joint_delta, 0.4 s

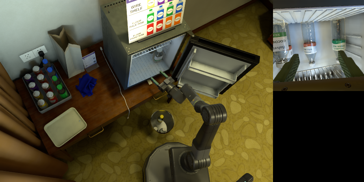R joints -7 32 97 130 40 -142, 629 228 904, 78 60 -16, -61 79 0, 74. Torso joints 270. Base. Camera -70 536 2343, 38 -10 -92, -6 -99 9

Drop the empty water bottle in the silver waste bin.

R461578344550429503500 B500500500
